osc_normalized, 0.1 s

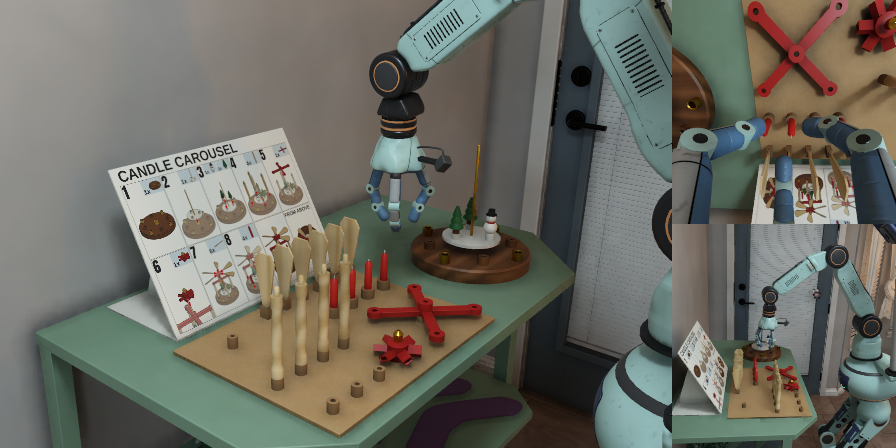R 468 -31 997, 0 -6 -100, 54 84 -5, 40, tips 0 -28 147, 24 14 147, -25 14 146. Base. Camera -200 1002 1436, 58 -74 -35, -79 -62 2

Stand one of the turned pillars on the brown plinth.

[-0.022, 0.179, 0.027, 0.014, -0.002, 0.114, 0.43, 0.000, 0.000, 0.000, 0.000, 0.000, 0.000, 0.000, 0.000, 0.000, 0.000, 0.000, 0.000]
